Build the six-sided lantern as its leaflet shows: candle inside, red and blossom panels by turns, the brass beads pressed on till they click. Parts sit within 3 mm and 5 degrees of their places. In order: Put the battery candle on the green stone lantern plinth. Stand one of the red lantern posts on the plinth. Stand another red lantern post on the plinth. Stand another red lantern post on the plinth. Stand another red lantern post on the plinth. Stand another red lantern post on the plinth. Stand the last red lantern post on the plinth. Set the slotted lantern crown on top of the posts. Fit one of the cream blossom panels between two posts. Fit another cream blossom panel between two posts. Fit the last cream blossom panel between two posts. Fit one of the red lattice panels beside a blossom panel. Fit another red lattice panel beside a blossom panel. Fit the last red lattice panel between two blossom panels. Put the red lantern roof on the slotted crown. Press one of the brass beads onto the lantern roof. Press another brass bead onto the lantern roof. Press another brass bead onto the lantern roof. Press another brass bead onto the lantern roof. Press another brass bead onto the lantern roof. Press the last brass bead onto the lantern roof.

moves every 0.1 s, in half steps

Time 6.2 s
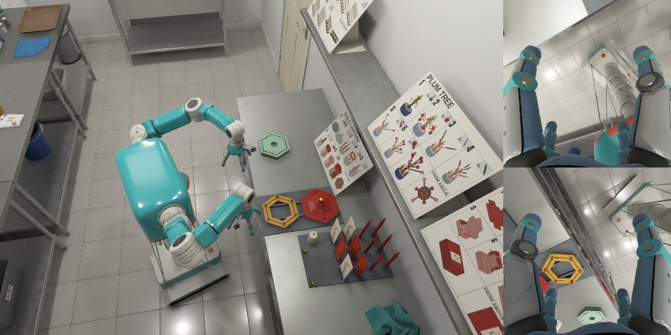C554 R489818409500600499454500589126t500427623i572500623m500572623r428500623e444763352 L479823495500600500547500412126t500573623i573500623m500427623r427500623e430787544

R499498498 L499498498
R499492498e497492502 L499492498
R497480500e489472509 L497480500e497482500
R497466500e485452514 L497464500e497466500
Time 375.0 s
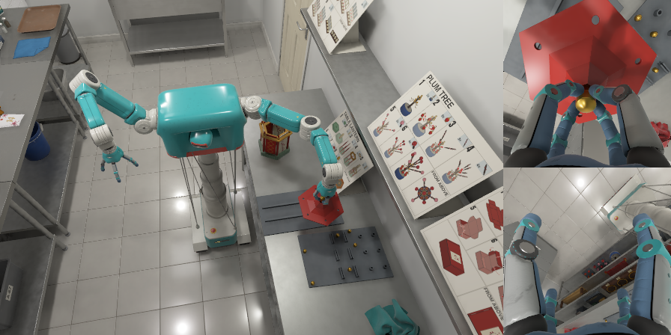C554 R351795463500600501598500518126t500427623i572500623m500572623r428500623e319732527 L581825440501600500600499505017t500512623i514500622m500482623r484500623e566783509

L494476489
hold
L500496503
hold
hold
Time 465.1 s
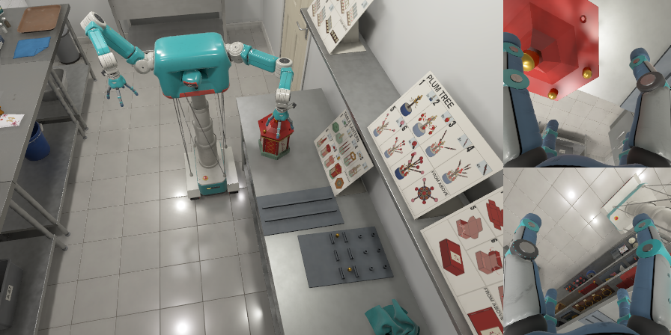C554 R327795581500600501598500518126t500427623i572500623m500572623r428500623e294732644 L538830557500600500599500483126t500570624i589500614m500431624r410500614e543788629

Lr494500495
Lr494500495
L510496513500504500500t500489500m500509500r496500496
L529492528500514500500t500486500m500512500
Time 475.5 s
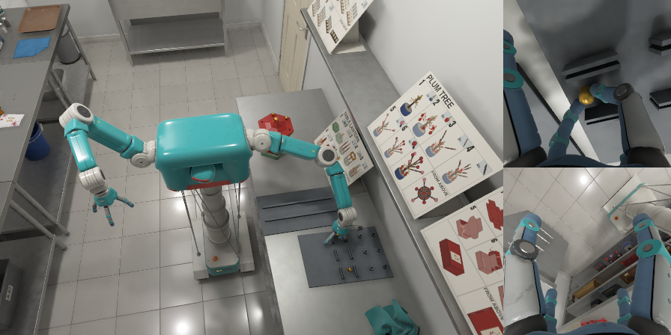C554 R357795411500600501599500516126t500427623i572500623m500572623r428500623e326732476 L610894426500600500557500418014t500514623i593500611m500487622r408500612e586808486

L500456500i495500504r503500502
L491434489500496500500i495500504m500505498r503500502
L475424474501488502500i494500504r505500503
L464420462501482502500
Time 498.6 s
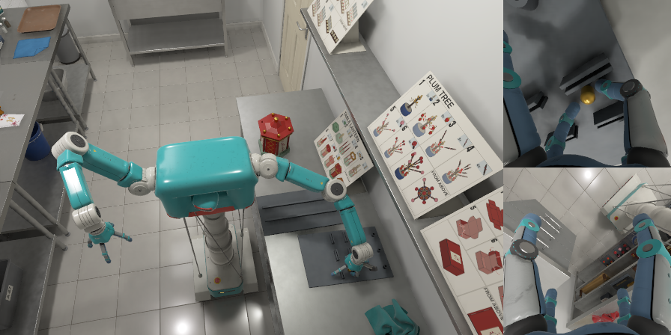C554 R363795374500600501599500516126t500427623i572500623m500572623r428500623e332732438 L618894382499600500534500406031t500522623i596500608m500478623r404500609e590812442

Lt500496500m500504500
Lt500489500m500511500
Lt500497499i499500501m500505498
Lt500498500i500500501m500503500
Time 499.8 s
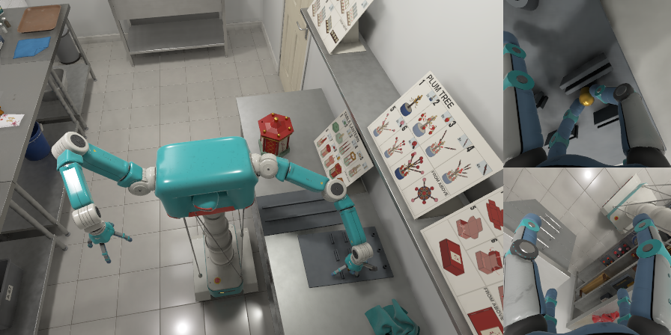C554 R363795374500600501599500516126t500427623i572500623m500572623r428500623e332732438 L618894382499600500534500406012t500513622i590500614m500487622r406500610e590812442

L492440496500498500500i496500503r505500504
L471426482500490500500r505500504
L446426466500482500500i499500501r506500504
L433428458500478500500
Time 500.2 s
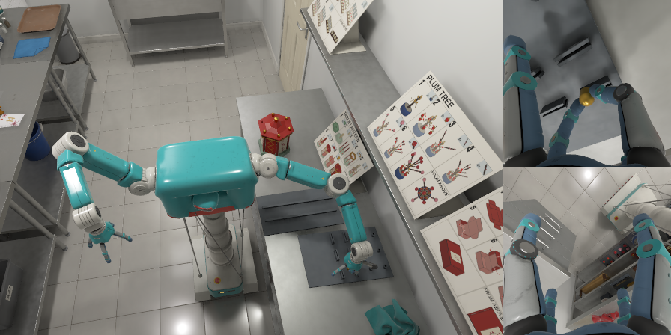C554 R363795374500600501599500516126t500427623i572500623m500572623r428500623e332732438 L613882379499600500539500408012t500513622i586500617m500487622r411500614e592804443

L429430456500476500500i499500501r506500504
L432430457500476500500r506500503
L432430457500476500500
L430430455501476502500r506500503
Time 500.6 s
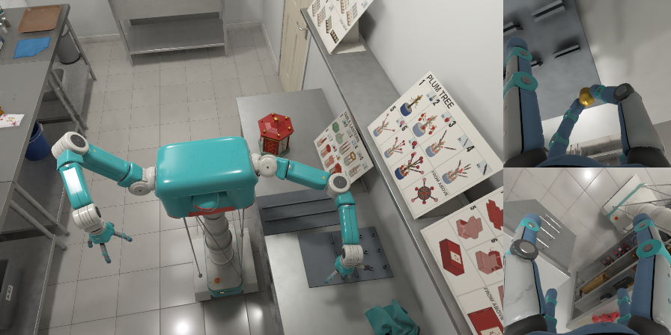C554 R363795374500600501599500516126t500427623i572500623m500572623r428500623e332732438 L596865368500600499557499418012t500513622i585500618m500487622r419500619e591799439

L430430455501478502500
L429430456500478500500
L429430456500476500500r504500502
L432430457500476500500
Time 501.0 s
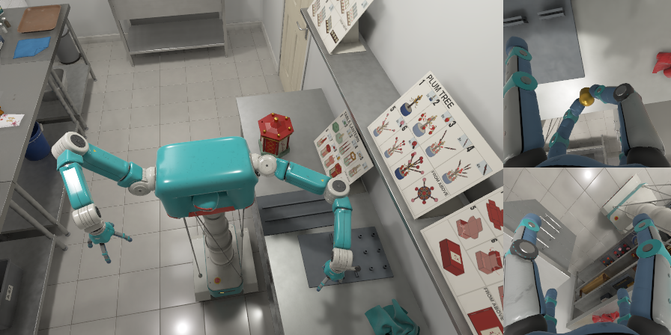C554 R363795374500600501599500516126t500427623i572500623m500572623r428500623e332732438 L583852359500600500569500427012t500513622i585500618m500487622r422500620e587795429

L430430455500478500500
L429430456501478502500
L430432458501478502500
L434434460500478500500
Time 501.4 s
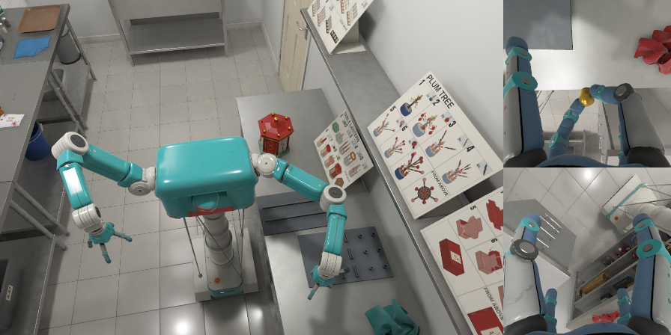C554 R363795374500600501599500516126t500427623i572500623m500572623r428500623e332732438 L567837348500600500580500440012t500513622i585500618m500487622r425500622e580791417

L441440462500480500500
L451450469500484500500
L464464480500488500500
L481478489
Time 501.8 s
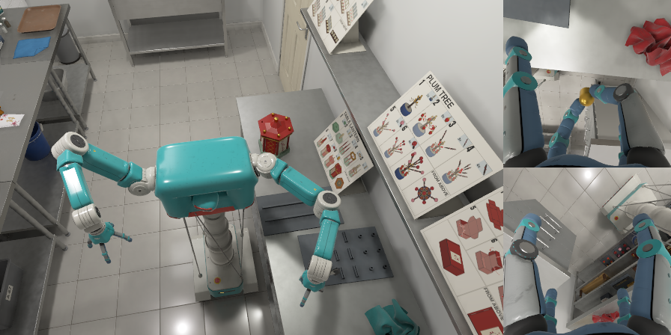C554 R363795374500600501599500516126t500427623i572500623m500572623r428500623e332732438 L555825340500600500588500452012t500513622i585500618m500487622r425500622e572787408

hold
L500498503
hold
hold
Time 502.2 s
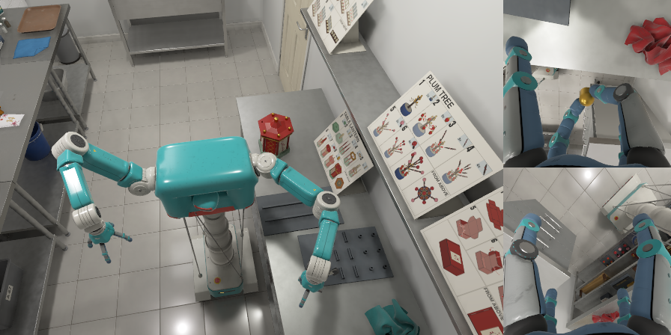C554 R363795374500600501599500516126t500427623i572500623m500572623r428500623e332732438 L554824340500600500589500453012t500513622i585500618m500487622r425500622e572786408

B498500500
B494500500
B488500500
B483500500
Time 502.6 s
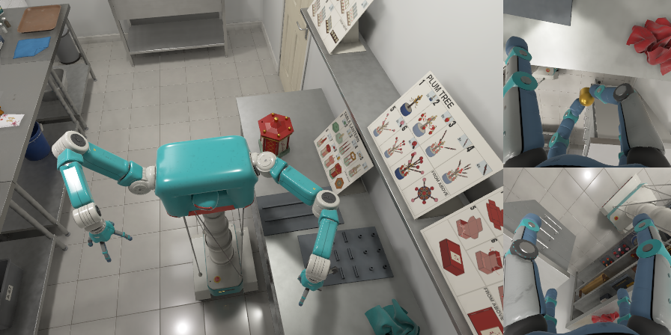C554 R363795376500600501599500516126t500427623i572500623m500572623r428500623e332732441 L553824342500600500588500453012t500513622i585500618m500487622r425500622e571786410

B479500500
B475500500
L500498500500498500500 B469500500
L500496503 B465500500
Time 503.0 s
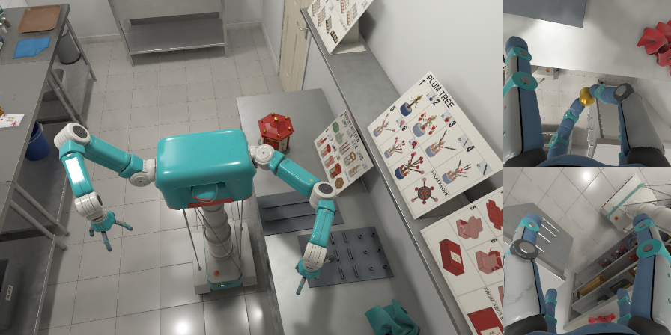C554 R361795387500600501599500516126t500427623i572500623m500572623r428500623e330732452 L552824353500600500589500454012t500513622i585500618m500487622r425500622e570786421

B461500500
B456500500
B453500500
B449500501
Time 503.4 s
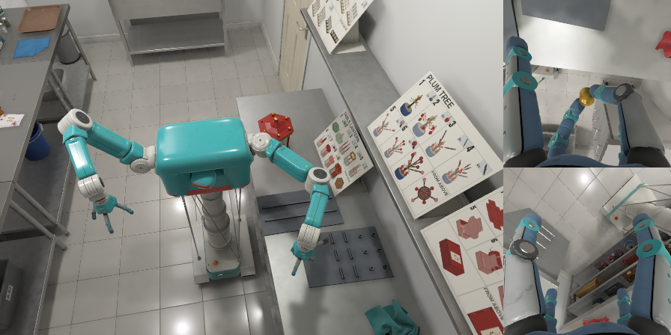C554 R358795406500600501599500516126t500427623i572500623m500572623r428500623e327732470 L548824372500600500589500454012t500513622i585500618m500487622r425500622e566786440

B446500501
B442500501
B439500501
B436500501
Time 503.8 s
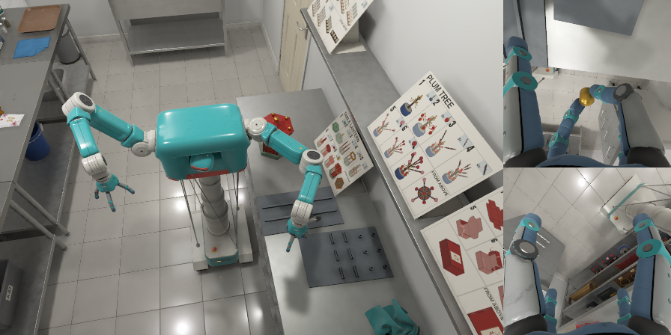C554 R354795428500600501599500516126t500427623i572500623m500572623r428500623e323732495 L545824394500600500589500454012t500513622i585500618m500487622r425500622e562786466

B435500501
B433500501
B431500501
B428500501
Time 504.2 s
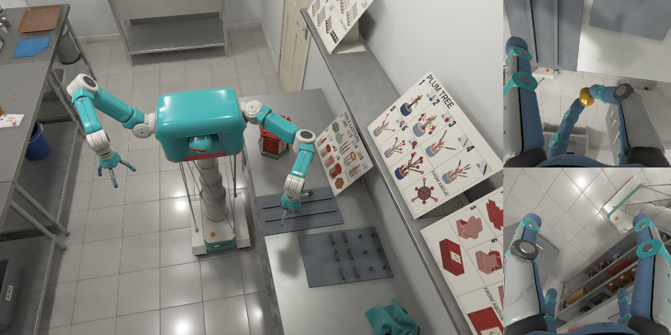C554 R349795460500600501599500517126t500427623i572500623m500572623r428500623e318732525 L540824427500600500589500454012t500513622i585500618m500487622r425500622e557786495

B429500500
B427500500
B426500500
B426500501
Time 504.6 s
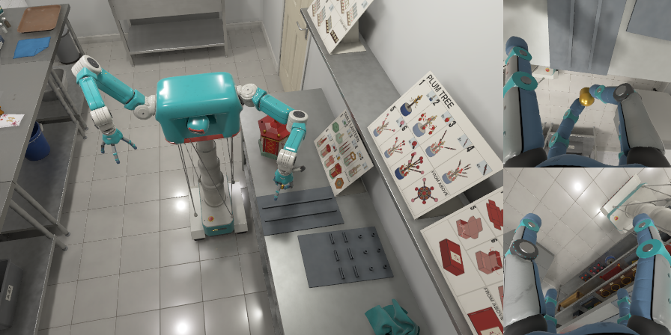C554 R344795492500600501599500517126t500427623i572500623m500572623r428500623e312732557 L534824459500600500589500454012t500513622i585500618m500487622r425500622e552786527

B427500501
B427500501
B428500501
B429500501
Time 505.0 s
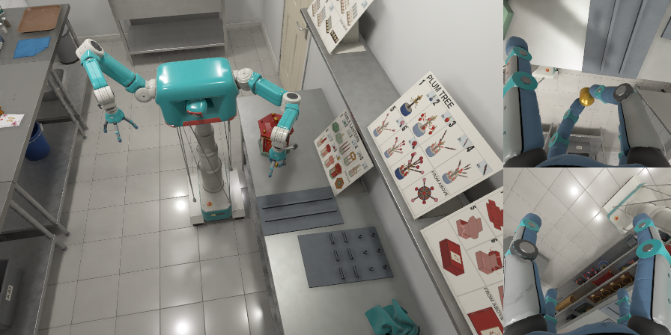C554 R339795520500600501599500517126t500427623i572500623m500572623r428500623e307732589 L530824487500600500589500455012t500513622i585500618m500487622r425500622e547786559

B431500501
B432500501
B434500501
B436500501
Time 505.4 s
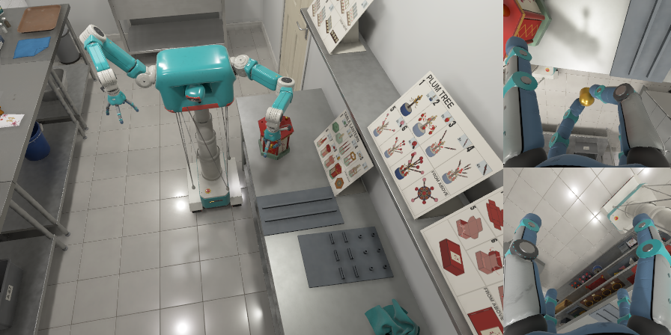C554 R333795554500600501599500517126t500427623i572500623m500572623r428500623e302732618 L524824521500600500589500455012t500513622i585500618m500487622r425500622e542786589

B439500500
B442500500
B446500500
Lt500491495m500511494 B449500501
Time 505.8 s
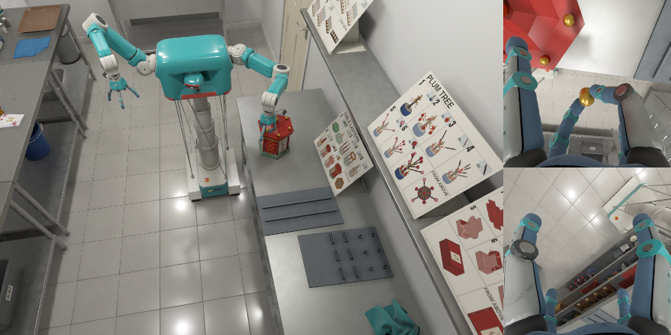C554 R329795580500600501599500517126t500427623i572500623m500572623r428500623e297732643 L520824547500600500589500455012t500513622i585500618m500487622r425500622e537786615

B454500501
B457500501
B460500501
B465500501
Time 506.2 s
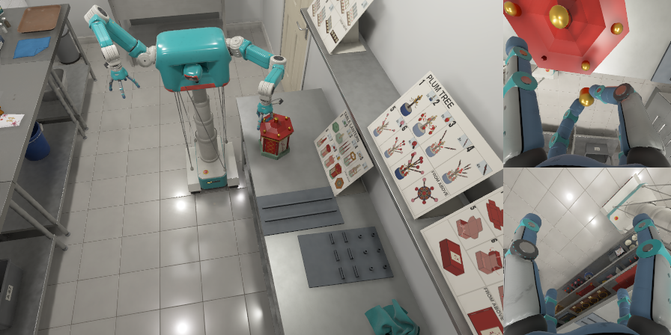C554 R326795599500600501599500517126t500427623i572500623m500572623r428500623e294732663 L516824566500600500589500455012t500513622i585500618m500487622r425500622e534786634

B470500500
B474500500
B479500500
B483500500
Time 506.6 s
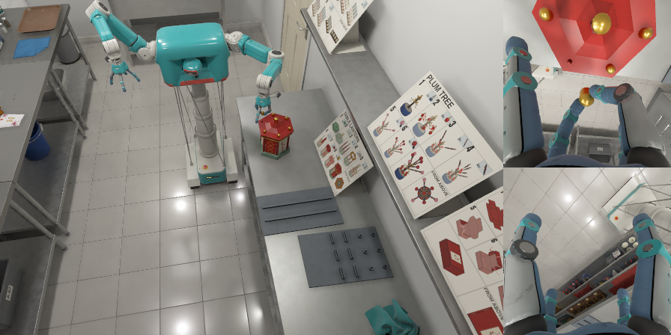C554 R324795610500600501599500517126t500427623i572500623m500572623r428500623e292732674 L514824578500600500589500455012t500513622i585500618m500487622r425500622e532786646

B488500500
B493500500
hold
hold
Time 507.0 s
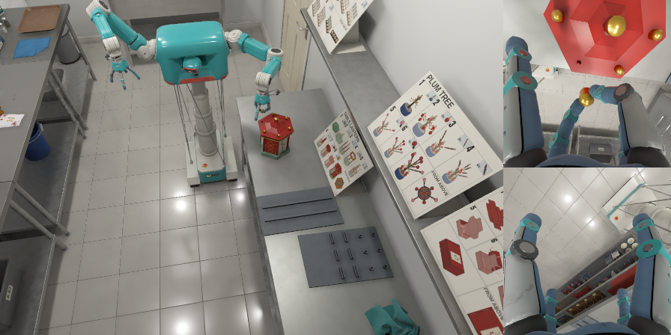C554 R323795614500600501599500517126t500427623i572500623m500572623r428500623e291732678 L514824581500600500589500455012t500513622i585500618m500487622r425500622e531786649

hold
hold
hold
hold
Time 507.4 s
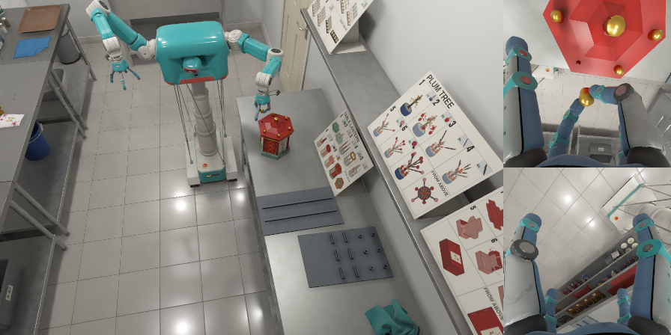C554 R323795614500600501599500517126t500427623i572500623m500572623r428500623e291732677 L514824581500600500589500455012t500513622i585500618m500487622r425500622e531786649

hold
L502524509
L502552516
L504570522
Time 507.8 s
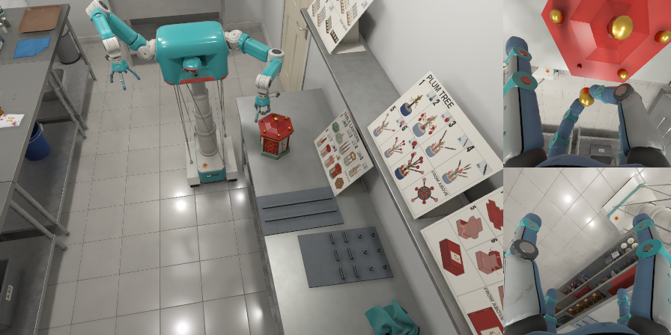C554 R323795614500600501599500517126t500427623i572500623m500572623r428500623e291732677 L514830582500600500589500455012t500513622i585500618m500487622r425500622e533789651

L504574522
L502562516
L502546509
L501524504
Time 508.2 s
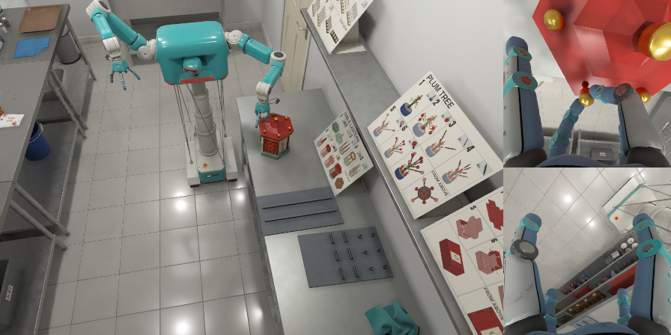C554 R323795614500600501599500517126t500427623i572500623m500572623r428500623e291732677 L515843585500600500589500455012t500513622i585500618m500487622r425500622e536796654

hold
hold
hold
hold
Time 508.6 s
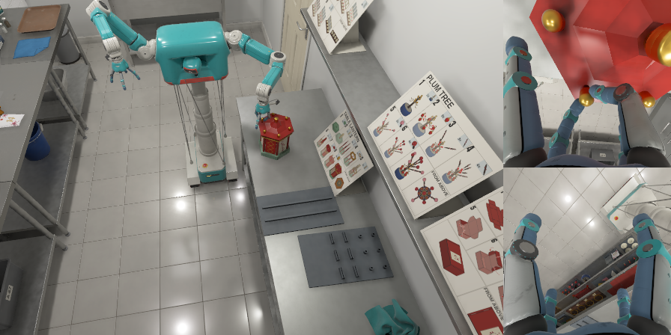C554 R323795614500600501599500517126t500427623i572500623m500572623r428500623e291732677 L515845586500600500589500455012t500513622i585500618m500487622r425500622e536796654

hold
hold
L500496503
hold
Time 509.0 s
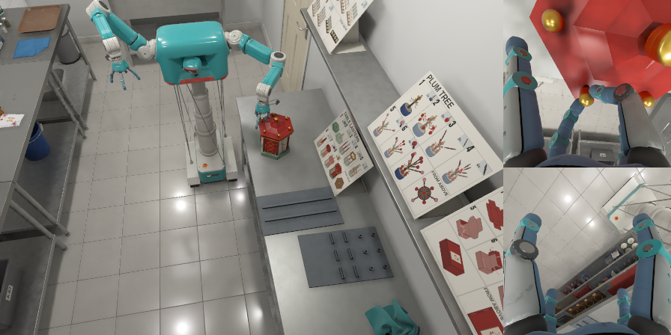C554 R323795614500600501599500517126t500427623i572500623m500572623r428500623e291732677 L515845586500600500589500455012t500513622i585500618m500487622r425500622e536796655

hold
hold
hold
L498500501
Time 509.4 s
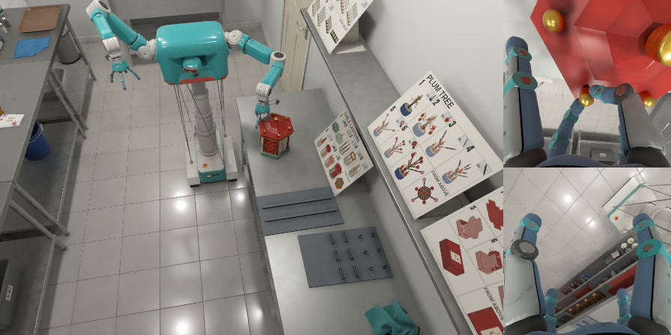C554 R323795614500600501599500517126t500427623i572500623m500572623r428500623e291732677 L515845586500600500589500455012t500513622i585500618m500487622r425500622e536796655

L498504501
L498506501
L498504501
L501504502
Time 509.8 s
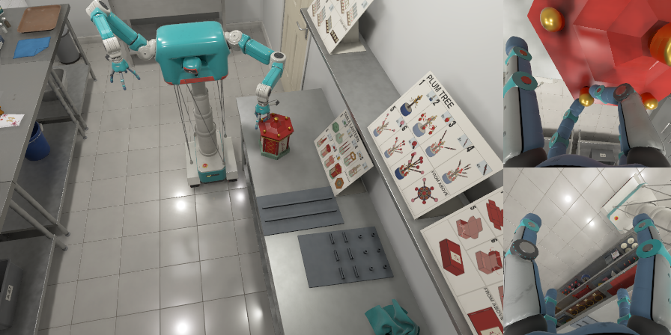C554 R323795614500600501599500517126t500427623i572500623m500572623r428500623e291732677 L515846586500600500589500455012t500513622i585500618m500487622r425500622e536797654

L501504502
L498504501
L498504501
L500504503
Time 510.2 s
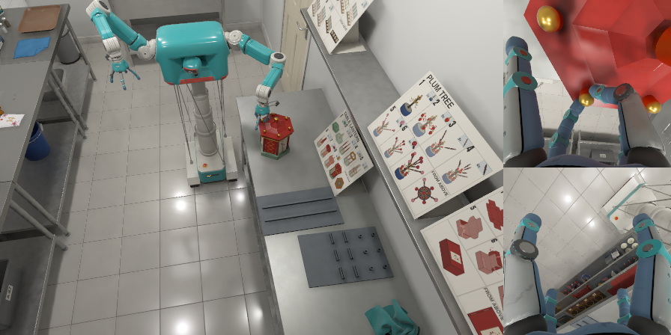C554 R323795614500600501599500517126t500427623i572500623m500572623r428500623e291732677 L515848586500600500589500455012t500513622i585500618m500487622r425500622e536797655

L501504502
L500504500
hold
L501504502
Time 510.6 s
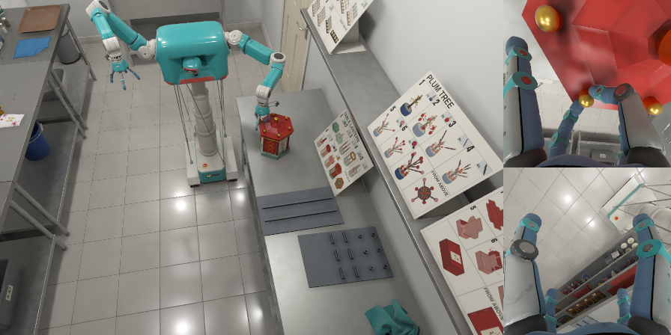C554 R323795614500600501599500517126t500427623i572500623m500572623r428500623e291732677 L515848586500600500589500455012t500512621i585500618m500487622r425500622e536798655

L501504502
hold
hold
L498502501t500496498m500506497
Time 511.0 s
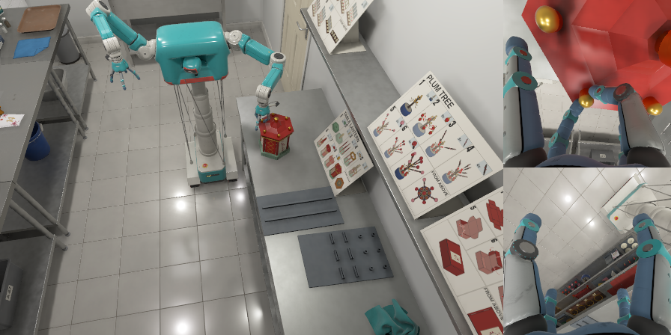C554 R323795614500600501599500517126t500427623i572500623m500572623r428500623e291732677 L515848586500600500589500455012t500512621i585500618m500487622r425500622e536798655

L498498501t500500501m500501500
Lt500502500m500499500
L501496502t500502500m500498500
L501486502
